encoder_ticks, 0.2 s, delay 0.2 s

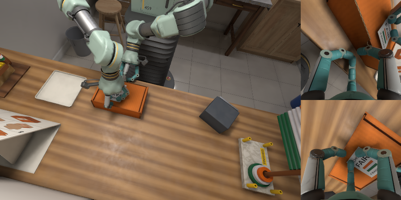R joints 108 12 -119 73 -95 78 34, 615 -68 66, 16 0 -99, -99 1 -16, 25, tips 0 -21 132, 17 10 133, -18 10 133. L joints 105 -7 -122 119 -160 99 106, 466 -57 19, 70 -1 -72, 72 -1 70, 8, tips 0 25 137, 6 1 130, -5 1 130. Torso joints 256. Base. Camera 889 95 633, -50 -1 -87, -21 97 11
3272,2182,689,2882,965,2938,2436,25,0,-21,132,17,10,133,-18,10,133,3238,1972,655,3402,223,3176,3256,8,0,25,137,6,1,130,-5,1,130,256,0,0,2048

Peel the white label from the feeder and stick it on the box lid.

3270,2189,689,2908,976,2950,2441,33,0,-20,132,23,15,137,-22,13,136,3236,1979,656,3390,226,3165,3246,9,0,29,135,-3,2,124,4,2,124,256,0,0,2048
